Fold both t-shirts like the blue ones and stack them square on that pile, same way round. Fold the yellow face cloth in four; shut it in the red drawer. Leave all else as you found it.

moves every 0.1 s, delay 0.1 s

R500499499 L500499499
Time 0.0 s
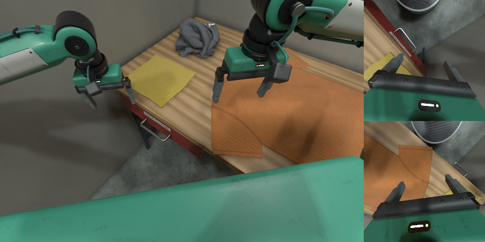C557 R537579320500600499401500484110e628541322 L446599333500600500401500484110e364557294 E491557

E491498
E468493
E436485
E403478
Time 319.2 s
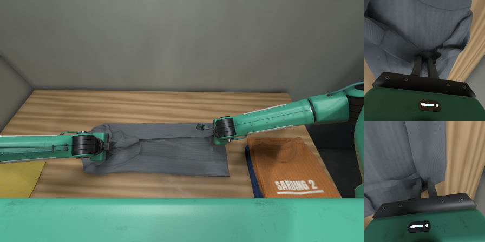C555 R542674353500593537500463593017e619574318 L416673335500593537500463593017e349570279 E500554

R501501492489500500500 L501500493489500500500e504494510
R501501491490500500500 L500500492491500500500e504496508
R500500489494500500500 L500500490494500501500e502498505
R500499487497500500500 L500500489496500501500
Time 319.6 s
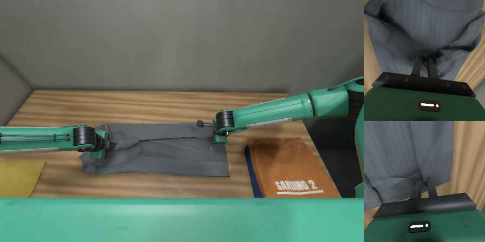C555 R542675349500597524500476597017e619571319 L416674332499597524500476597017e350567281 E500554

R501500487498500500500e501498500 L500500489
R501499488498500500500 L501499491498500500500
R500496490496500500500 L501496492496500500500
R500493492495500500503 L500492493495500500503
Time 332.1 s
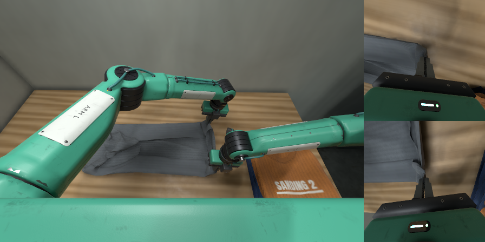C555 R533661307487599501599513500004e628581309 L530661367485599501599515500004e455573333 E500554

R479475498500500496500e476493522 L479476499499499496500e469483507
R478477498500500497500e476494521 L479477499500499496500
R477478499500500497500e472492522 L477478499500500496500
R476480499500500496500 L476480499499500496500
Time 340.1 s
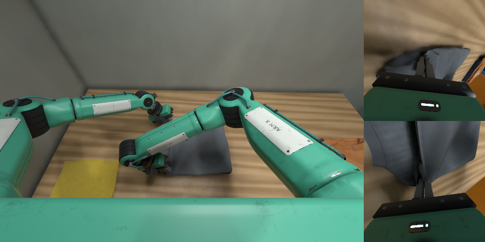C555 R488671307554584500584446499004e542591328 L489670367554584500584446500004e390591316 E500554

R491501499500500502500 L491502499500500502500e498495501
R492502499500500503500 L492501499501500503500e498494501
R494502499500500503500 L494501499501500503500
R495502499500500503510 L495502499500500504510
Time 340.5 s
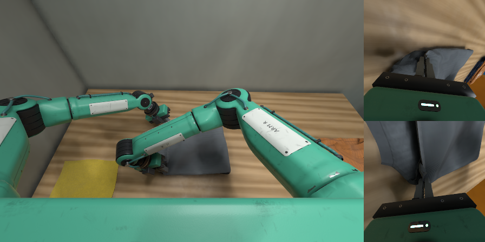C555 R484672307552586500586448499004e540592327 L485671367552585500585448499004e388589316 E500554

R497502499500500505507 L497502499500500505507
R499502499500500507504 L499501499500500507512
R500501499500500508500 L500501499500500508500
R500501499500500509500 L500501499500500508500
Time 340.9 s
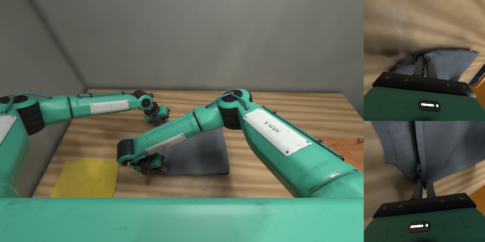C555 R483673307544590500590456500018e544593328 L483672367544590500590456500018e390587318 E500554

R498501499500500510500 L497501499500500510500
R496501500500500511500 L495501499501500512500
R494501500500500511500 L495501499501500511500
R493501499500500510500 L493500499500500510500
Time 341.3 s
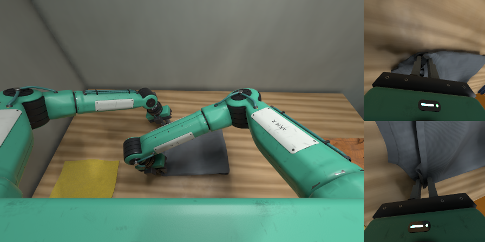C555 R481674307532595500595468500018e549593329 L482673367532595500595468500018e393584321 E500554

R490501499500500506500 L490500499e504493504
R487500499 L487500499500500503500
R484500499500500501500 L484500499
R484500499 L484501498
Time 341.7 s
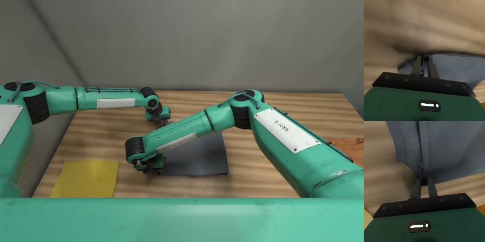C555 R475674307523597499597477500018e548594328 L476674367522598500598478500018e393581322 E500554

R487500499500500501500 L486500499500500501500
R490499499500500502503 L490499499500500502503
R493495500501500504500 L493496499500500504500
R495491501501500506505 L494491498500500506507
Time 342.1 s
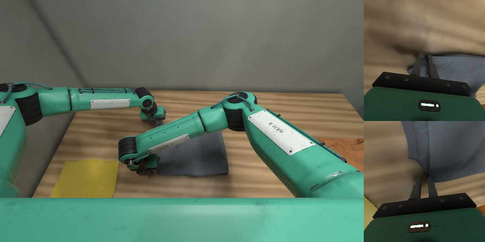C555 R470674307520598499598480500021e546595327 L471674367520598500598480500021e391580321 E500554

R497486501500500507500 L496485497500500506500
R497482502500500506506 L497481497500500506505
R498479502500500506500 L498479496500500506500
R499479502500500506500 L499478496500500506500
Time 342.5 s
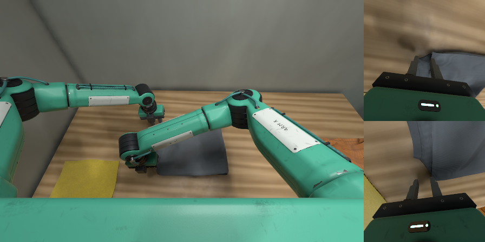C555 R468669308512599500599488499031e549593328 L469669366512599500599488500031e390576321 E500554

R500484501500500504500 L500484497500500504500
R500490501500500502500 L501489497500500502500e502491503
R501495500 L500495498
R501498499500500500503 L500498499500500501503
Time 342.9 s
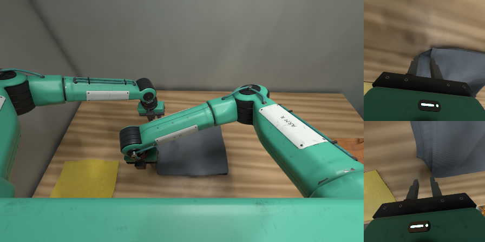C555 R467662309506600500600494499031e552590330 L468661365506600500600494500031e391570323 E500554

hold
hold
hold
hold
R504500499500500500504 L503499500500500500508
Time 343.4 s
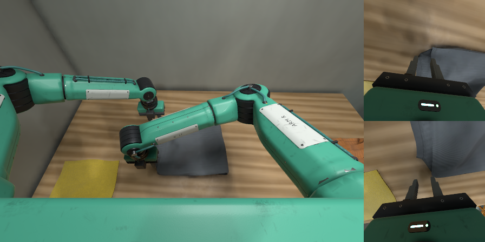C555 R467662309506600500600494499034e552590330 L468661365506600500600494500034e391570323 E500554

R508500500500500499518 L506500500500500499530
R514501500500500498500 L510502500
R519503500500500497513 L513504500500500498522
R520506501501500497500 L513505500500500497500
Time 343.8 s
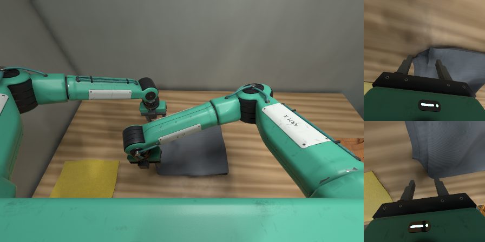C555 R473663309509600500600491499065e556590331 L472663366508600500600492500084e393572324 E500554

R518507501501499497505 L512506500501500497508
R514507500500500496500 L510508500501500498500
R511509499500500496500 L507509500500500498500
R506511499 L504510500
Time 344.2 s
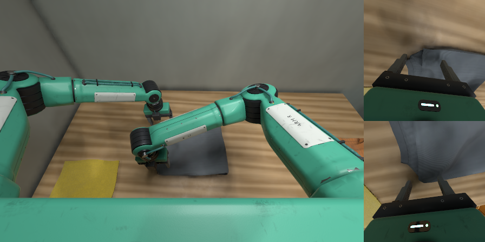C555 R479667310514599500599486500070e558590331 L476667366511599500599489500092e395575324 E500554

R503511499 L503511499
R502512499 L502512498
R502512499 L502512499
R501509499 L501509499
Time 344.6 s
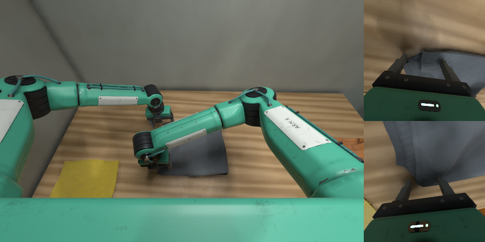C555 R480672310515599500599485500070e558592330 L476671366512599500599488500092e396578324 E500554

R501505499 L501505499
R500502499 L501502499
hold
hold
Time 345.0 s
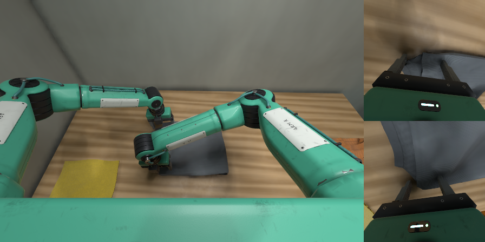C555 R480674310515599500599485500070e558594329 L477674366512599500599488500092e397580324 E500554

hold
R501500500
R501501499500501500500 L501500499
R502502499 L501502499
R502503499 L501502499
R501503499 L501502499
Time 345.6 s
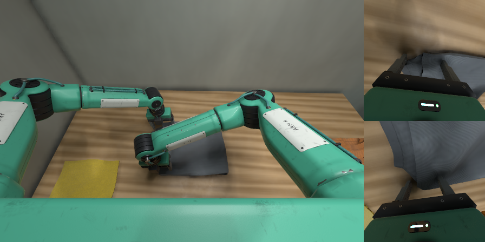C555 R480675310515599500599485499070e558594329 L477674366512599500599488500092e398580324 E500554

R501502499 L501502499
R502502499500500500495 L502501499500500500493
R503502500500500499500 L503501499500500499500
R504502500500500499495 L504501499500500499493
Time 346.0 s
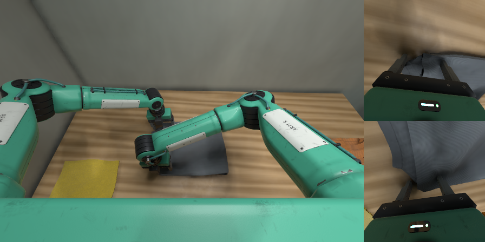C555 R480676310515599500599485499065e558595329 L477675366512599500599488500085e398581324 E500554

R504501499500500499500 L505501499500500499500
R504501499500500499494 L506501499500500499493
R505502499500500498500 L507501499500500498500
R505502499500500498495 L506501499500500498492
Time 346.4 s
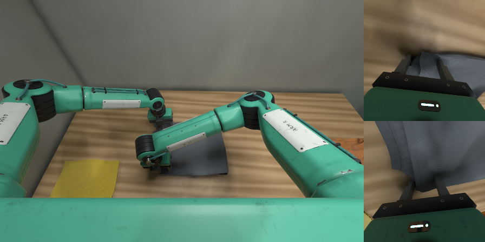C555 R481676310517599500599483499055e559595329 L479676366513599500599487500072e399581325 E500554

R506502499500500498500 L506501499500500498500
R506501499500500498494 L505501500500500497492
R507502499500500497500 L506501499
R505502500500500497495 L506501499500500497492
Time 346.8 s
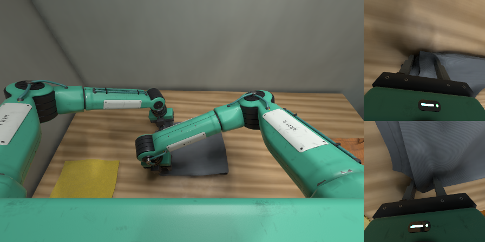C555 R483676310519598500598481499045e558595329 L480676366516599500599484500058e399582325 E500554

R506502500500500497500 L507500499500501497500
R506501500500500497494 L505500500501501497492
R507501500500500496500 L505500500500500496500
R505501499500500496494 L505500499500500496492
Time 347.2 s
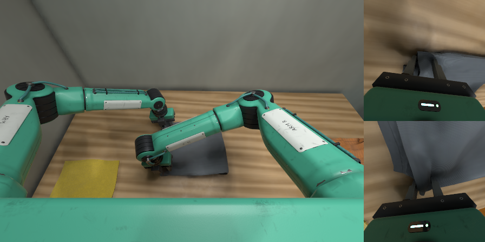C555 R484676310523597499597477499035e557594329 L482676366520598500598480499043e398583324 E500554

R505501499 L506500499500500496500
R505501499500500499495 L506500499500500496493
R506501499 L505500499
R505501499500500500494 L505499499500500498492
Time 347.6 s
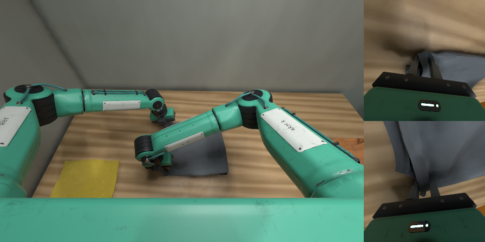C555 R485676310526597499597474500025e557594329 L484676366525597500597475500029e398585323 E500554

R504501499 L506499500
R504501499500500500494 L505500500501500500493
R505501499 L505500499
R504501500500500500492 L504500499500500500492
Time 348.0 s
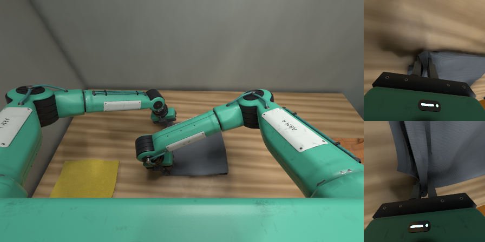C555 R487676310526597499597474500015e558594329 L486676366526597500597474499016e399585323 E500554

R503502500500500500493 L502500499500500500492
R502502499500500500495 L501502499
R502502499500500500495
R502502499500500501495 L500502499
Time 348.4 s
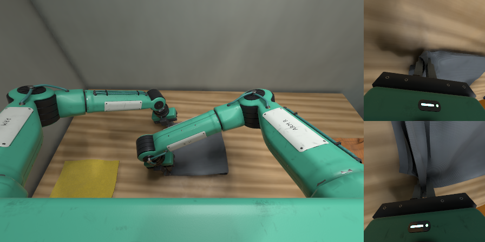C555 R487676310526596499596474500009e558594329 L487675367527596500596473499009e399585324 E500554

hold
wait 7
R502503500
hold
R502502499
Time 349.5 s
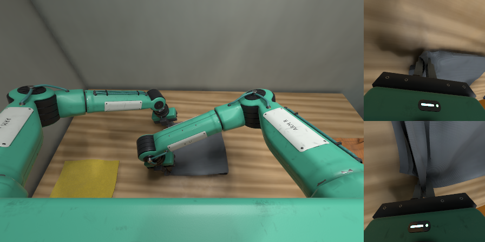C555 R487676310525597499597475500009e559594329 L487675367527596500596473499009e399585324 E500554

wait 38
R502500499 L501500499500500501500
R502498499 L501498499500500502500
R503493499501500502500 L502493499500500503500
R504487499501500503500 L503488499500500504500
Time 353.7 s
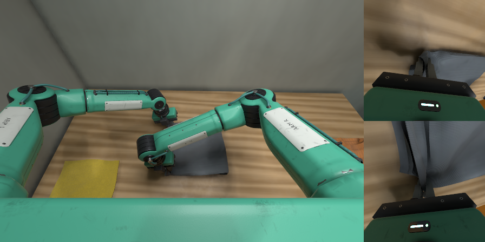C555 R487675310525597499597475500008e559594329 L487675366526597500597474500009e399585324 E500554

R505484499500500503500 L504484498500500504500
R505483499500500503500 L505483498501500504500
R506483499500500504500 L506483499501500504500
R507483499500501504500 L506484499500500504500
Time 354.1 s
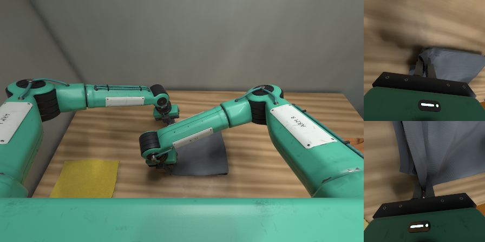C555 R489669310521598500598479500008e564590331 L488669366520598500598480500008e401581325 E500554

R507484499500501504500 L507484500500500505500
R508484499500500504500 L508484499500500505500
R508485499500500504500 L509485499500500504500
R508487499500500503500 L508487499500500503500
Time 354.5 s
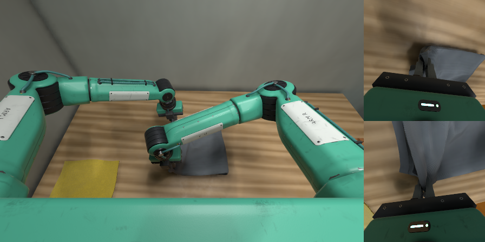C555 R492662310515599500599485499008e571587332 L491662366514599500599486500008e405577328 E500554

R506491498500500502500 L506491499500500503500e510492505
R503494499 L504494499
R502496499500500501500
L500498499
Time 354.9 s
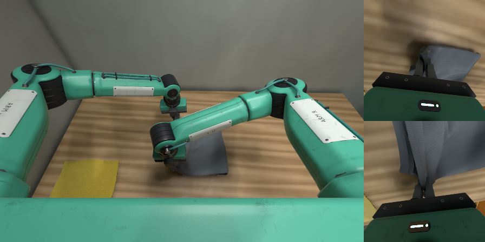C555 R494658310511599500599489499008e576585332 L494658366510600500600490500008e408573330 E500554

R500500499
hold
hold
hold
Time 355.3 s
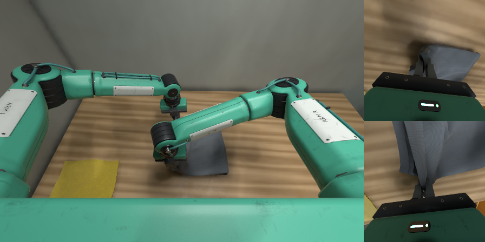C555 R494658310511599500599489499008e576585332 L494658366510600500600490500008e408573330 E500554

L500500499
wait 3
L500499499
hold
L501499499
R501498499 L502498499
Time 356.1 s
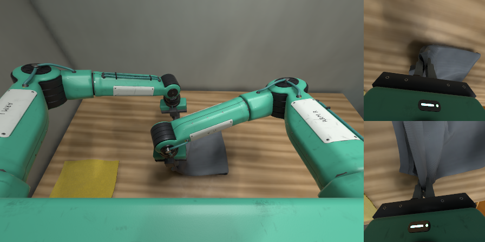C555 R494658310511599500599489499008e576585332 L494658366510600500600490500008e408573330 E500554

R502496499500500501500 L504496499
R504495500 L506494499
R507494499501500501500 L508493499
R509492499 L509492499500500501500
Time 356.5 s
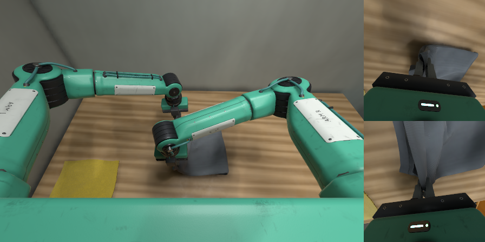C555 R496656310510600500600490499008e578584332 L496656366510600500600490500008e410572331 E500554

R511490499500500501500 L511489499
R514488499 L513487499500500502500
R516485499500500502500 L516486499
R518483499500500502500 L518484499500500502500
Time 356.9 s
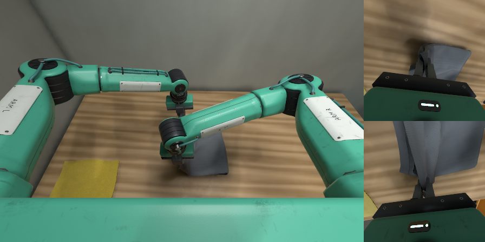C555 R501652310508600500600492500008e583582331 L501652366508600500600492500008e414571332 E500554

R519483498500500502500e523486497 L518482499
R519482498 L519481499500500502500
R519481499500500501500 L520480498
R520480499500500501500 L520480499501500501500e522488505
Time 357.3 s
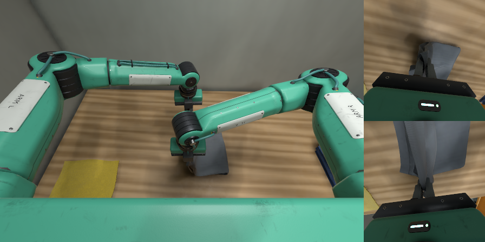C555 R510643310505600501600495500008e596575330 L510643366505600499600495500008e423566335 E500554

R520480499500500501500 L520480499501500501500
R520480499500500501500 L520479498500500502500
R521479499500500501500 L519478499
R521478499 L520478499
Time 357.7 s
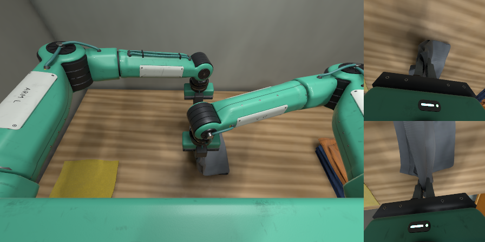C555 R519634310503600501600497500008e607568326 L519634366503600500600497500008e431561336 E500554

R522477499500499501500 L520478499500499501500
R523476499 L521476499
R524475498499499501500e530482482 L521475498500498501500
R524475498499498501500e531482480 L520474498501498501500
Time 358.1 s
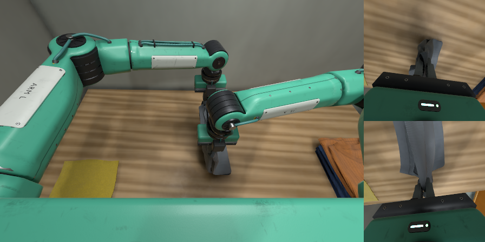C555 R530624309501600500600499501008e620562319 L529625366502600499600498502008e440557336 E500554

R524476499500497501500e528482479 L519475498501498501500
R523477498500497500500 L518477498500497501500
R522476499500497500500 L517476499500497501500
R522477499500497500500 L515476499500497500500e518486497
